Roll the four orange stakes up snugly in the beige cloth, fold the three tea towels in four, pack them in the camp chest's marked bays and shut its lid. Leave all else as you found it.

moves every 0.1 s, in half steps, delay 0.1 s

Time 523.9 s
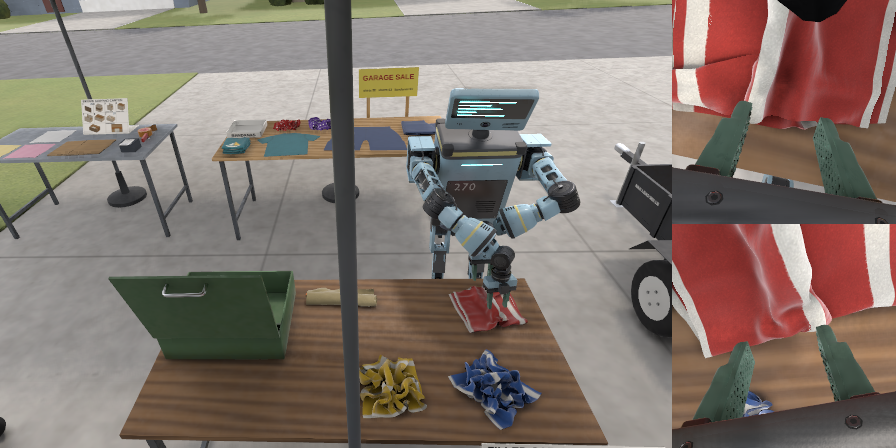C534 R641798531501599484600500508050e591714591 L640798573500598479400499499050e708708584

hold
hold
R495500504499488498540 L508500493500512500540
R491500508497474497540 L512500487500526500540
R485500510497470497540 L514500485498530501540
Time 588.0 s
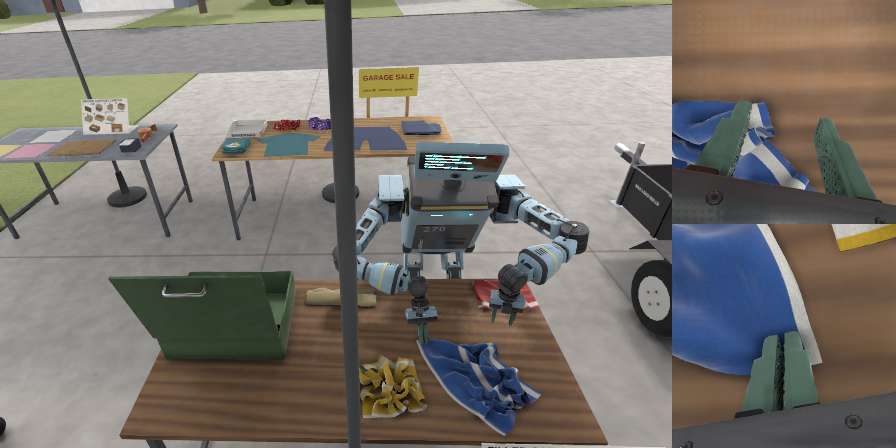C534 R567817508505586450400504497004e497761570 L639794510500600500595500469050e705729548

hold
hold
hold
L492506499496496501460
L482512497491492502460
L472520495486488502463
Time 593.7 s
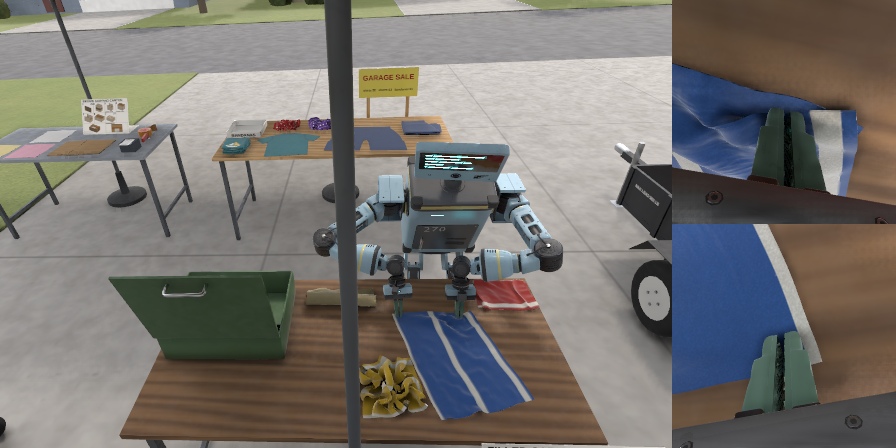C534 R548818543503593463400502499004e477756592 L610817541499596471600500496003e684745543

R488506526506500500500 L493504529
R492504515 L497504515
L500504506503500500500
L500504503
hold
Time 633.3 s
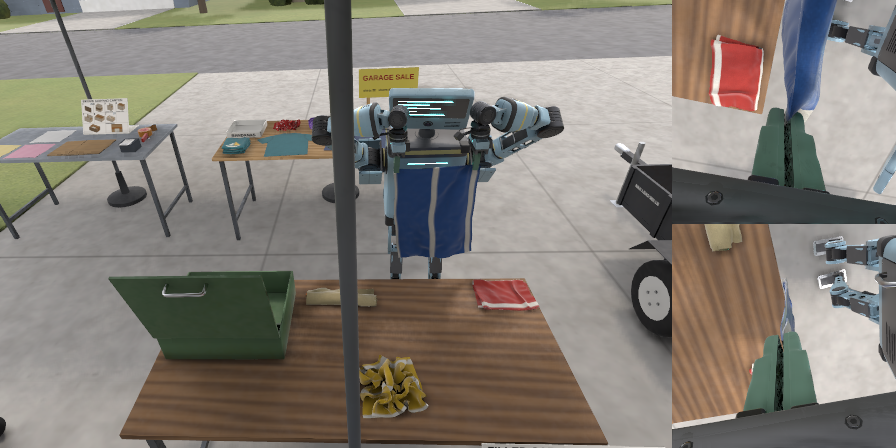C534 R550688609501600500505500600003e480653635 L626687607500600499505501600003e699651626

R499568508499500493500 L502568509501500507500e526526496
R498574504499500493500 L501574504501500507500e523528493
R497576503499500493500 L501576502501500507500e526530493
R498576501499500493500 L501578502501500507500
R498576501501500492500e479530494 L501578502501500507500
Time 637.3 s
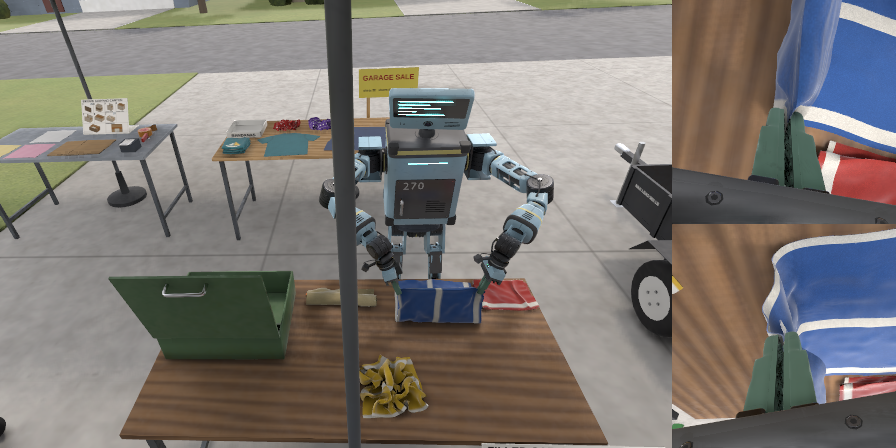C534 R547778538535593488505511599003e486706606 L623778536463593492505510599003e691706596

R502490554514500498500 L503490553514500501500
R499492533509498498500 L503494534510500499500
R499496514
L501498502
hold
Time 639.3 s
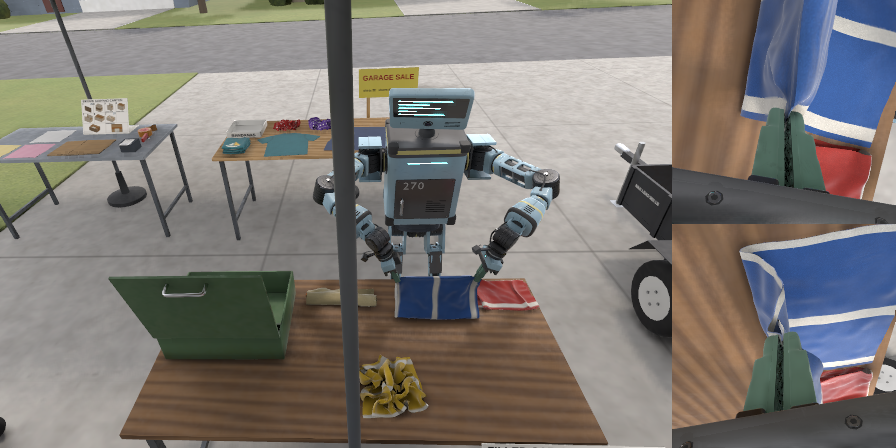C534 R547777551536593498505500600003e481704609 L624776549464593502505500600003e696702599

R508538540502500514500 L509536532500500487500
R509542545502500514500 L507540536500500487500
R508542543502500514500 L508542538501500486500
R507542542502500514500 L507542536501500486500
R507544542502500514500e516498489 L506544534500502487500
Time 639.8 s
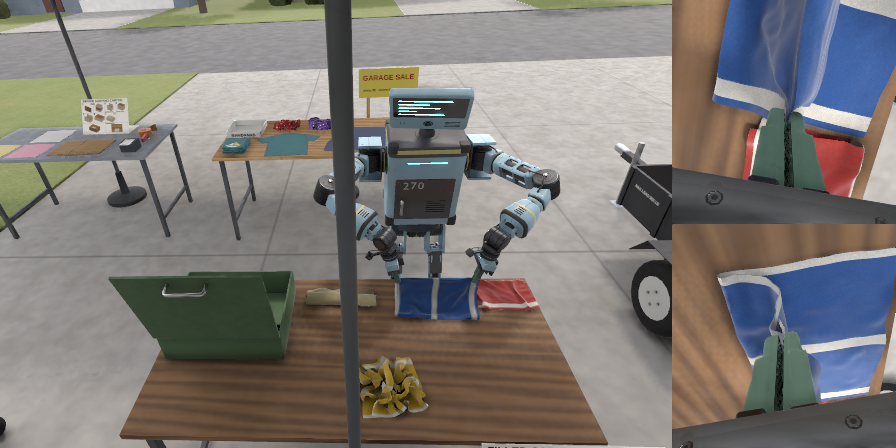C534 R550788562524597499505500600003e483704608 L626787558476597502505500600003e696703599

R507544542500500513500 L506544532498502486500e487500490
R505544540500500513500 L506544532498500486500e484500490
R503542537500500513500 L505542530500500487500e482506492
R505542533500500513500 L503542529501500489500
R505542527502500511500 L504542523501500489500
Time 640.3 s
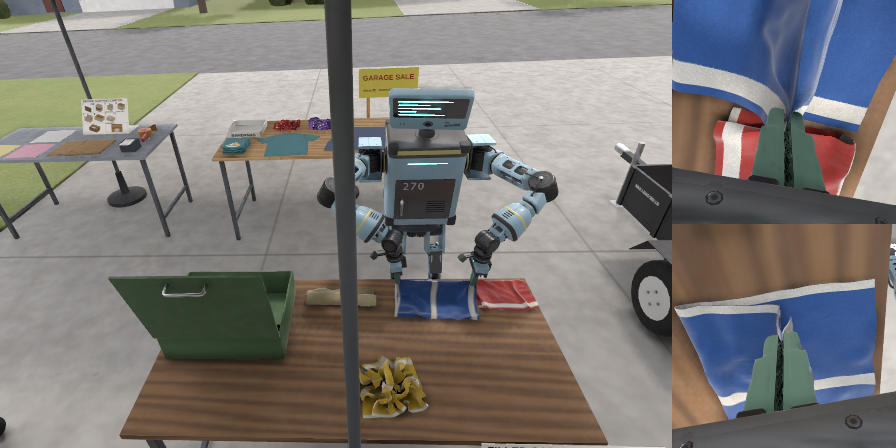C534 R551798572513599499505500600003e487705605 L627798566487599501505500600003e692704597

R503540519502500511500 L503540516501500489500
R500538513501500510500 L502538511501500489500
R500538513502500509500 L502536511499500490500
R502530511501500507500 L501530510499500493500e490528498
R502520509500500506500 L500520506500500494500e498528501
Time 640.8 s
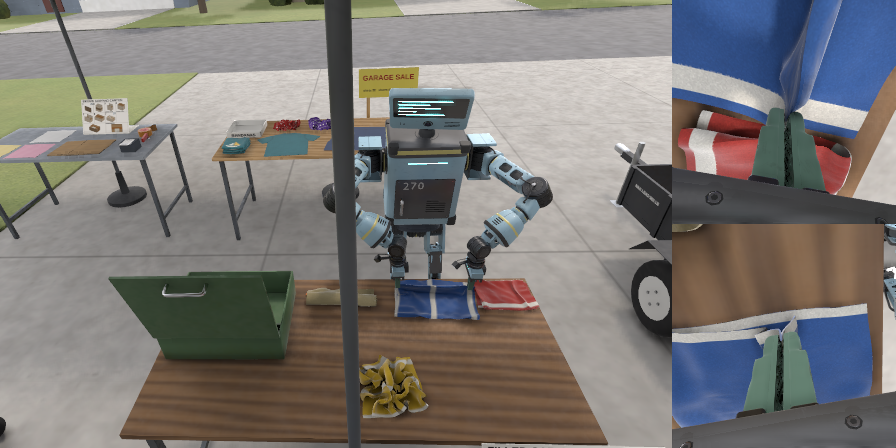C534 R552810578502600501505499600003e494711602 L628810571498600501505499600003e686710594

R501510504 L501510504
R500504500501500502500 L500504503
hold
hold
hold
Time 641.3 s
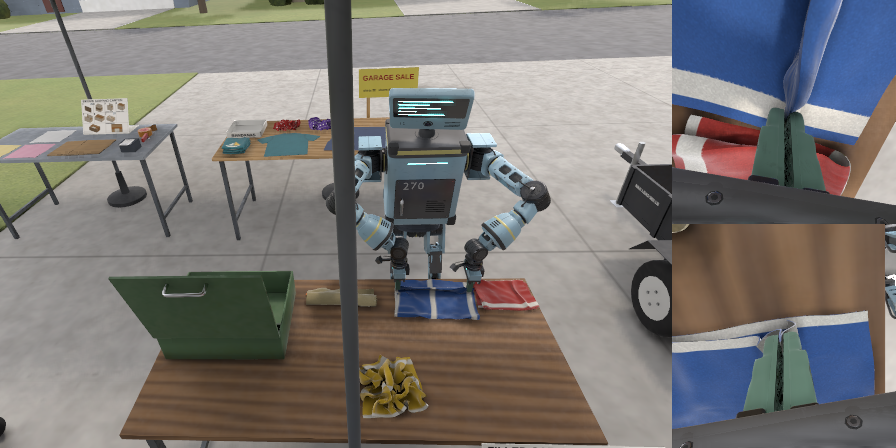C534 R552812578500600501505499600003e496712601 L628812572500600501505499600003e686712595

hold
R500502503 L500502500
R499512508 L503514500
R502524514 L504526502
R502520511e497520503 L501520502
hold
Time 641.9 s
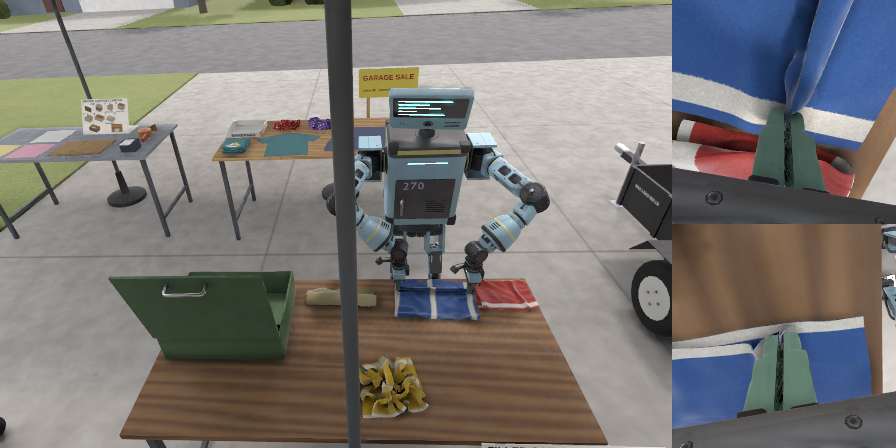C534 R553816580500600501505499600003e496713601 L629815572499600502505498600003e686714595

hold
hold
hold
L503502500
R499502498 L503504500
R499504498 L503508500
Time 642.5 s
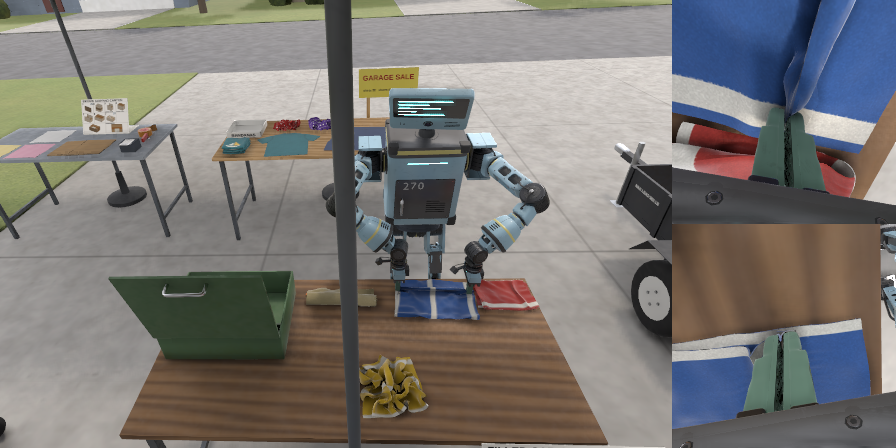C534 R552816580500600501505499600003e495715602 L628815572499600501505499600003e686715595

R500508500 L503510500
R500510500 L503510500
R500510500 L501510502
R500510500 L501512502
R500508500 L503510500
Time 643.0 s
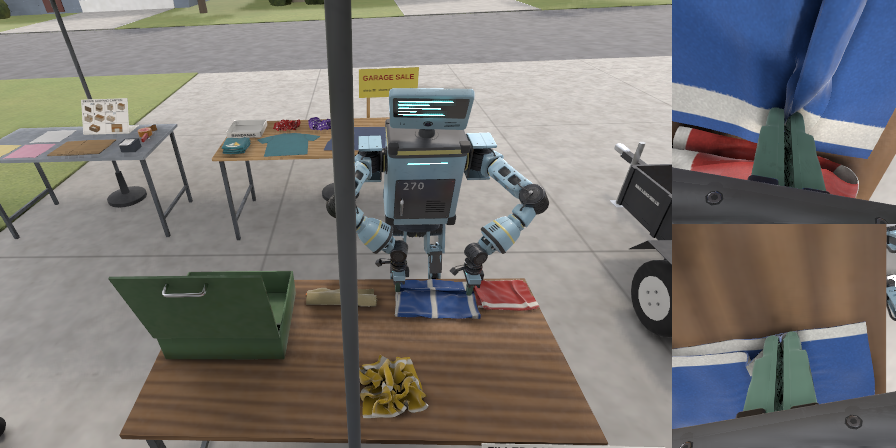C534 R552818580500600501505499600003e496716602 L628817572499600501505499600003e686716595

R498510501 L503510500
R500500500 L501500502
hold
hold
hold
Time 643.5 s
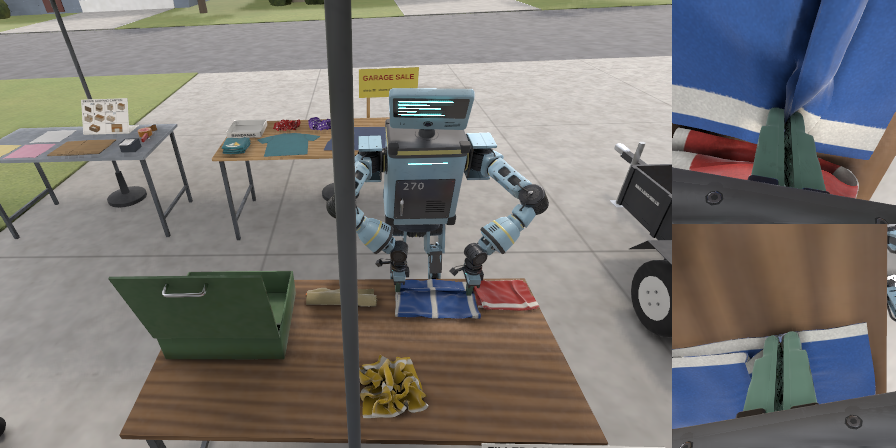C534 R553818580500600501505499600003e496716601 L628817572499600502505498600003e685716594

hold
L502502499
R497502500 L503502500
R497504500 L503504500
hold
R500504500 L503506500
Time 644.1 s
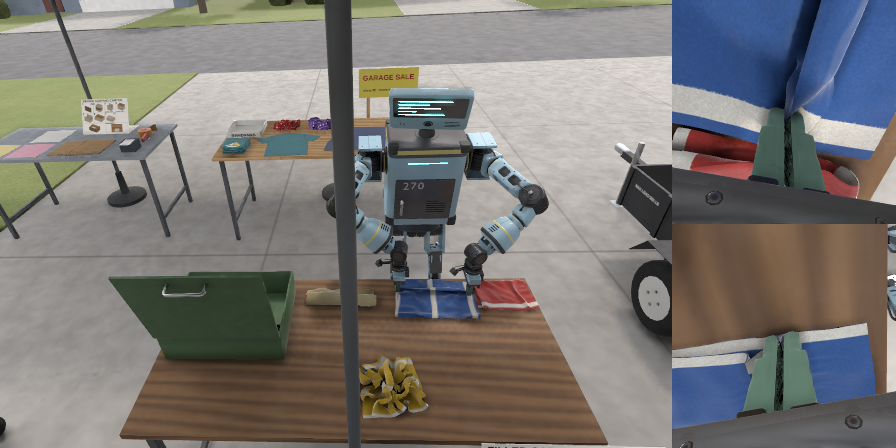C534 R553818580500600501505499600003e496716602 L628817572499600501505499600003e685716595

R500506500
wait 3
R498506504500500500528 L503506503500500500527
R498504510 L503506510
R500504516 L503504516
R500504516 L503504519
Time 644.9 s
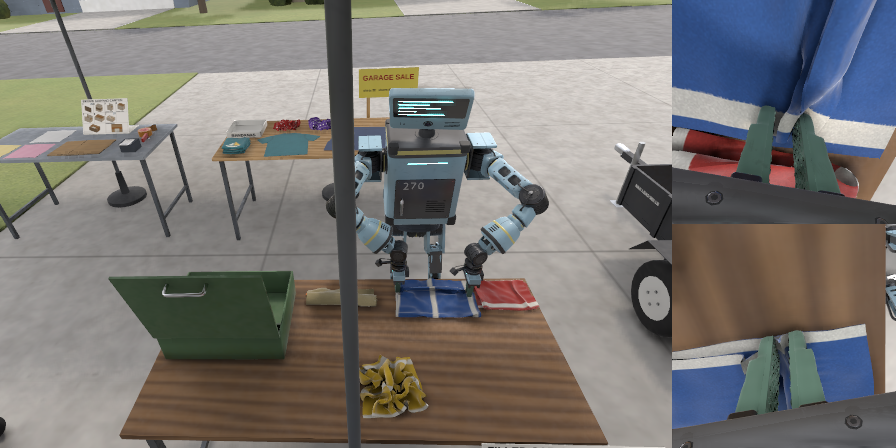C534 R552818582500600501505499600025e495716602 L629817573499600501505499600029e686716595

R499504511 L502504514
R499504508501500502497
hold
R498504501501500502509
hold
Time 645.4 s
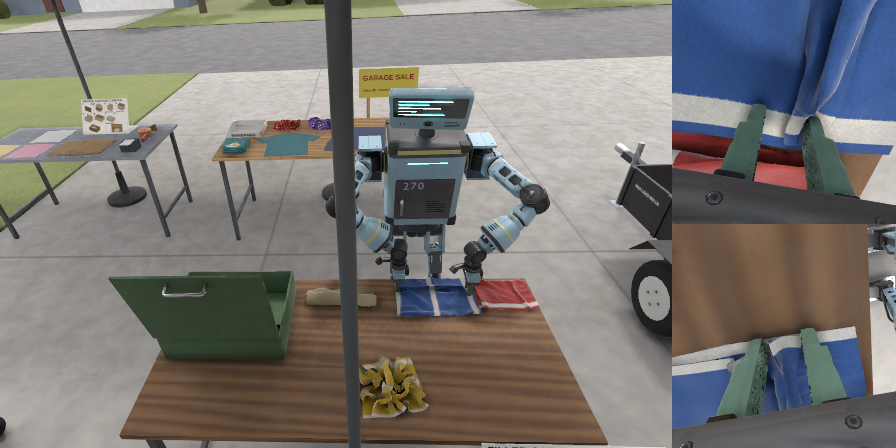C534 R553818584500600501505499600028e495716602 L629817575499600501505499600029e687716595

hold
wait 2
L501506502502500499500
L503506503504500499500
L501504504507500499500
hold
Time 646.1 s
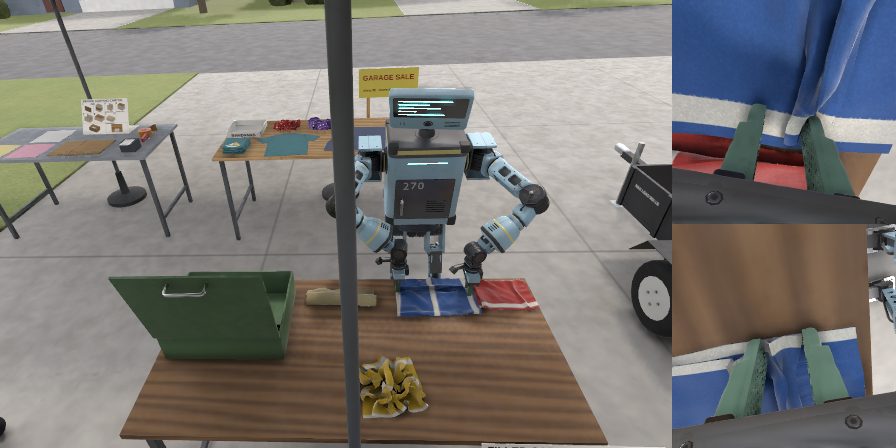C534 R553818584500600501505499600030e495716602 L629817575500600504505496600030e686716595

L501506502
hold
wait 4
L500506506500500500540
L502506511500500500540
L502506517500500500540
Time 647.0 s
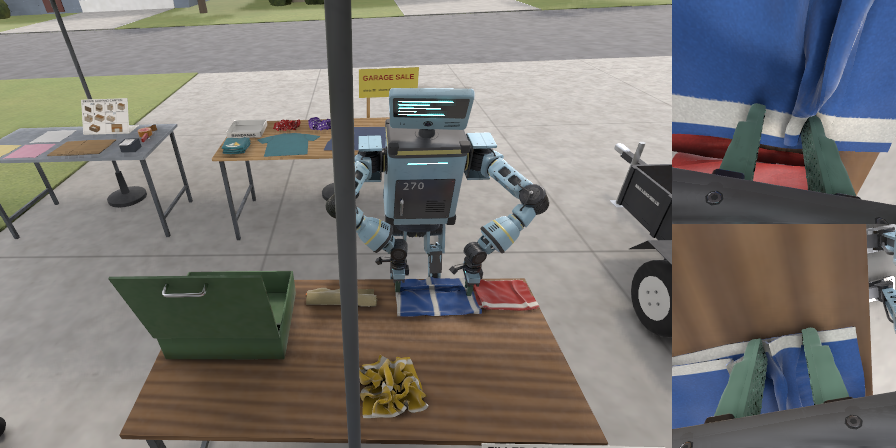C534 R553818584500600501505499600030e495716602 L629817576500600504505496600045e686716595

L502506517500500500528
L500506516
L502504514
L502504514503500500497
L501506510
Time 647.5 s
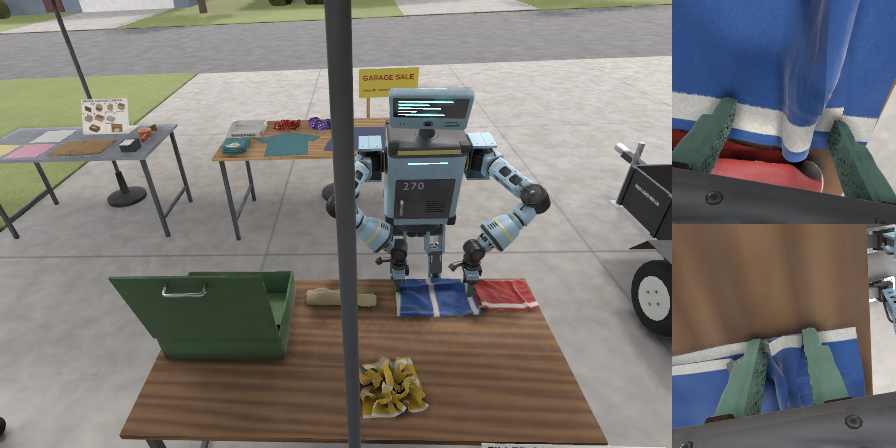C534 R553818584500600501505499600030e495716602 L629817580500600503505497600072e688716595

L502506506503500500490
L501506504
L501506504503500500510
hold
hold
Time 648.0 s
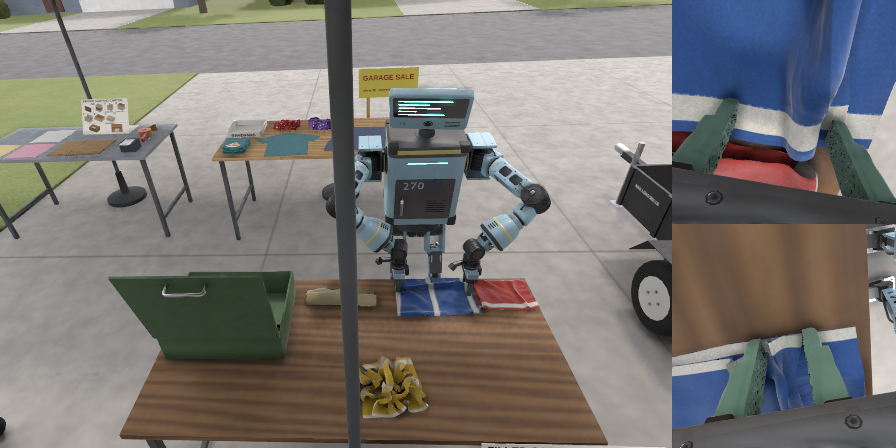C534 R553818584500600501505499600030e495716602 L629817581500600503505497600072e688716596

hold
hold
R500502503
R500500506
R501498510502500499500
R502496514
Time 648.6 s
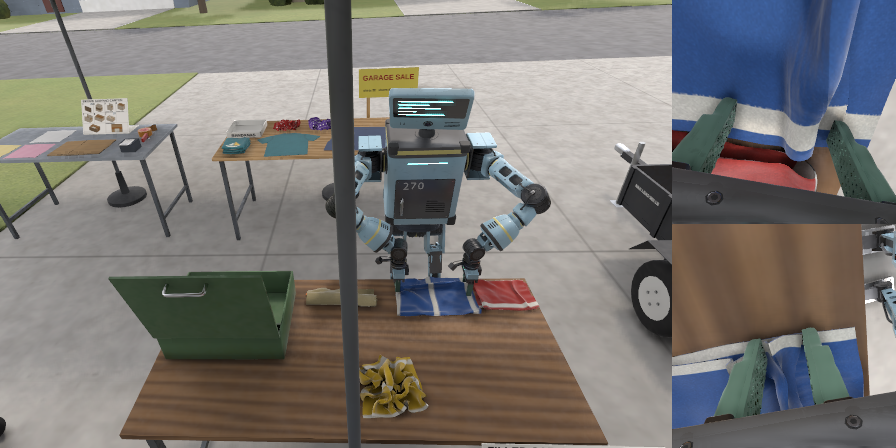C534 R553818585500600501505499600030e495716602 L629817581500600503505497600072e688716596

R504498523
R503500529
R505500533
R505500530
R505500530
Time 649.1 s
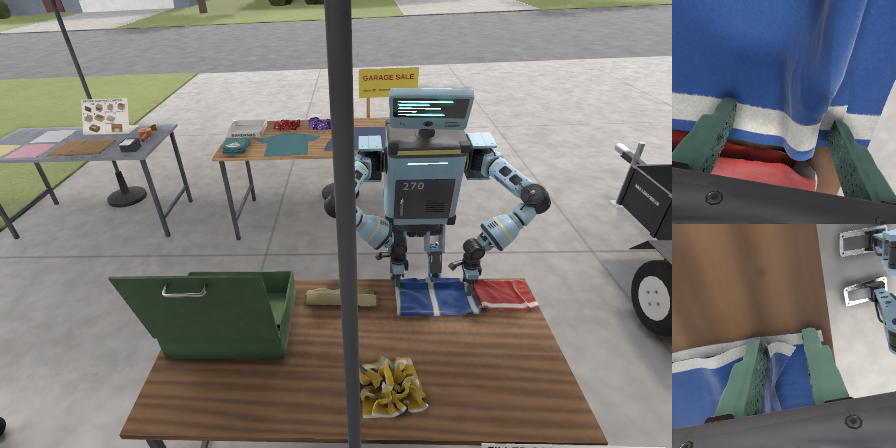C534 R554817592500600501505499600030e493717603 L629817581500600503505497600072e688716596

R506500532e494512505
R505502525e491518508
R504502517e491518508
R502500509
hold
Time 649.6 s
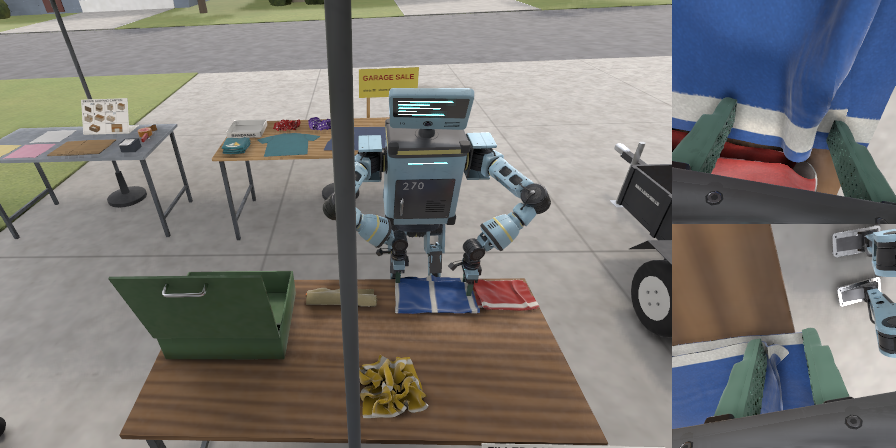C534 R555817598500600501505499600030e492720604 L629817581500600503505497600072e688716596

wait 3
L503506500504498499500
hold
L501508502506500500500
hold
hold
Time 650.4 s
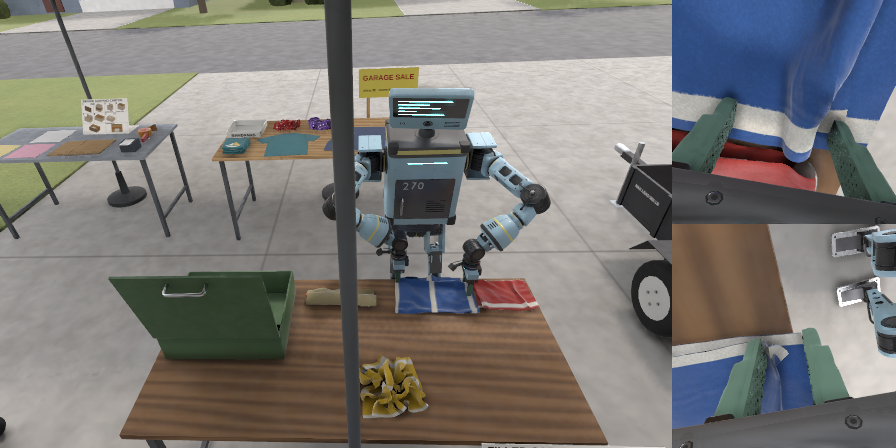C534 R555817598500600501505499600030e492720604 L629817581500600505505495600072e688716596

L501508502
L501506502
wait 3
L501506502500500500500
L503508500497500500500
hold
